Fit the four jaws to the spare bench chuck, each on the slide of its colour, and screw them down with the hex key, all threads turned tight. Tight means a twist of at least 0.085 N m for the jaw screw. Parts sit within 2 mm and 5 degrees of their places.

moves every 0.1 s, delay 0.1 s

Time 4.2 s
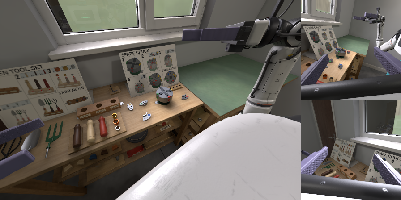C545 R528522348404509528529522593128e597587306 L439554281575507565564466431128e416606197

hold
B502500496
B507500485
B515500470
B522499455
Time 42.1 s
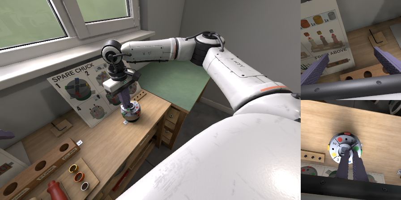C545 R472600342500600501440501420011e546531342 L372582283460582542572500569128e377549187

R500509500
R500506500
R500505500
R500505500
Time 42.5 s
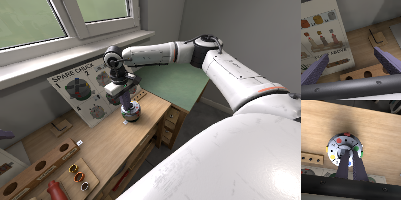C545 R472604342500600501440501420011e547533342 L372582283460582542572500569128e377549187

hold
hold
R500502500500500500511
R500501500
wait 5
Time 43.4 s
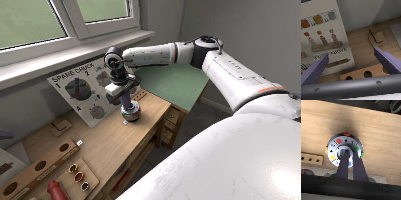C545 R472605342500600500440500420011e547534342 L372582283460582542572500569128e377549187

hold
hold
hold
R500491500
R499483502502503502500
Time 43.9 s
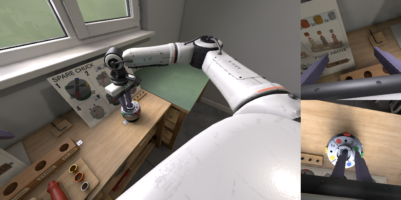C545 R472605342500600501440500420022e547534342 L372582283460582542572500569128e377549187

R498484508507516509500
R498489515511529516500
R499492521511535521500
R498491524510535523500
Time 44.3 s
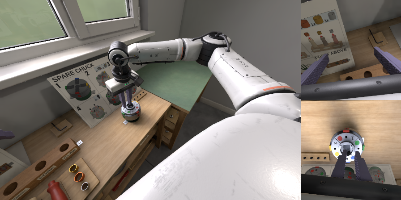C545 R471599345489599512423499436022e554531342 L372582283460582542572500569128e377549187

R499491524507535523500
R500491523503536523500
R501493523498537522500e520507498
R502494522494537521500e515506497 Le500500499
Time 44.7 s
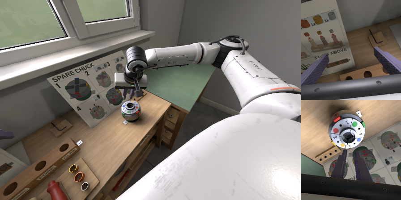C545 R471595356469589534405473483022e566534341 L372582283460582542572500569128e377549187

R504497520490536521500e513509498
R504500517487535521500e513511498
R504501517485535521500
R505504515483535521500
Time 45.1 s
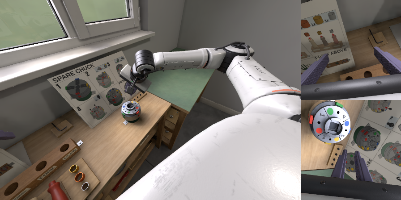C545 R472594363463583542420449531022e573538340 L372582283460582542572500569128e377549186

R505506515480533522500
R505510515476531522500
R504516515473530523500
R501522515471528523500
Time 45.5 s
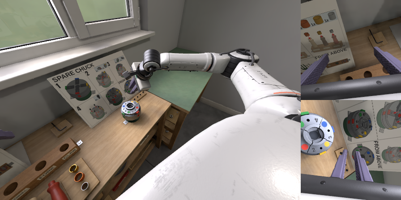C545 R474597371456582537473449582022e579543338 L372582283460582542572500569128e377549187

R498532515470526522500
R496538514471523519500
R496536509480516513500e499514498
R496527504490508506500
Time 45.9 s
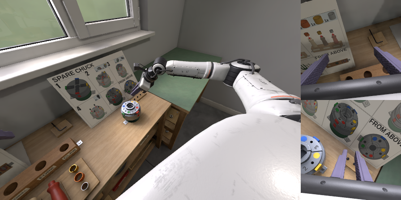C545 R474610377442578521522490597022e583551335 L372582283460582542572500569128e377549187

R498514500497503502500
hold
R500501500
hold
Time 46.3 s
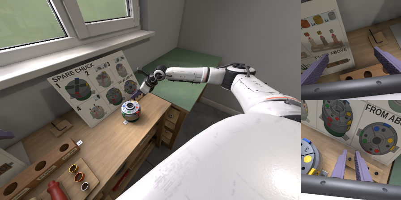C545 R473617378439577519530500596022e582554335 L372582283460582542572500569128e377549187

hold
R499505499
R499509499
R500511500
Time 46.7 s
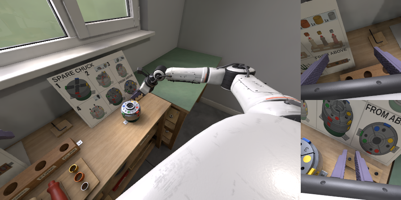C545 R473618378439577519529500596022e582554335 L372582283460582542572500569128e377549187

R500510500
hold
hold
hold
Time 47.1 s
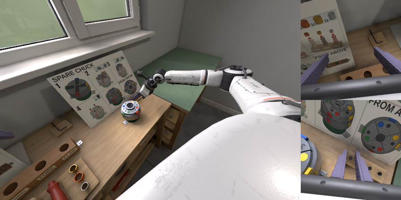C545 R472622378439577519529500596022e581556335 L372582283460582542572500569128e377549187

R501500500500499500478
hold
hold
hold
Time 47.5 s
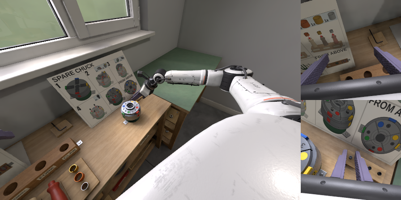C545 R473622378438577519528500596022e581556335 L372582283460582542572500569128e377549187

hold
hold
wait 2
R500490500500501500500
R502478499501501499500
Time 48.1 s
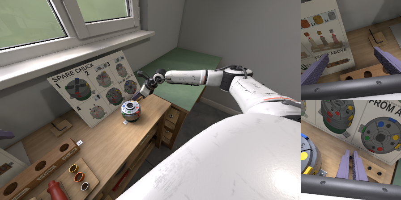C545 R473622378439577518529500596009e581556335 L372582283460582542572500569128e377549187

R507462496503502496500
R511451490506504493500
R514454478511507489500
R513463465515510486500
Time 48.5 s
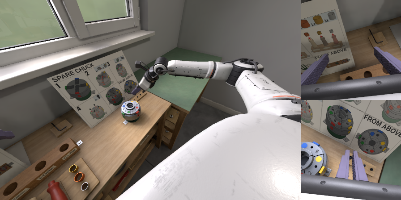C545 R476604375445579527533490594009e585549335 L372582283460582542572500569128e377549187

R511472455510512492500
R508480448500512500500
R505494444491510509500
R501506446486508516500e517504491
